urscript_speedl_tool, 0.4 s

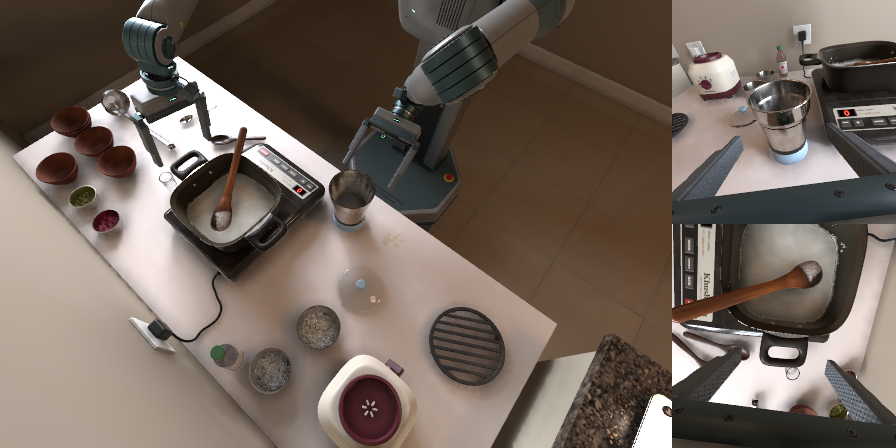R -370 663 555, -11 98 -13, -65 -17 -74, 128. L 96 742 537, -50 42 -75, -83 0 56, 128. Camera 867, 1 89 46, 100 -1 0

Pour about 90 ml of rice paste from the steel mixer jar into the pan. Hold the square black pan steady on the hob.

speedl(in_tool([-0.001, -0.001, 0.105, 0.00, 0.00, 0.00]), a=5) # right
rq_move(30) # right
speedl(in_tool([0.011, 0.001, 0.152, 0.01, 0.00, 0.00]), a=5) # left
rq_move(12) # left
